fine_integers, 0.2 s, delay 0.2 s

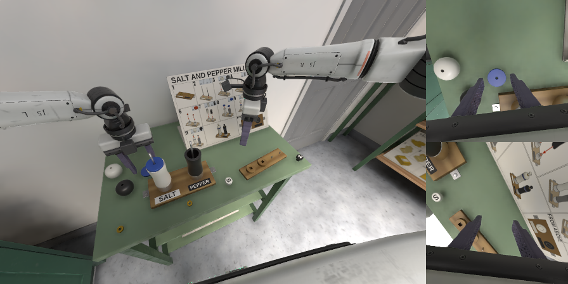R 518 -221 86, 0 0 -100, 90 -43 0, 72. L 486 164 34, 0 0 -100, 21 -98 0, 62. Base. Camera 149 -17 469, 68 -14 -72, -21 -98 0
51787,-22089,8559,26539,16795,5,7249,48632,16408,3437,-31235,-3357,-23,6239,0,0,0

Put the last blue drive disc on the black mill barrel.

51782,-22081,8559,26537,16797,0,7249,48665,16425,2716,-31235,-3343,-44,6239,-3,0,1
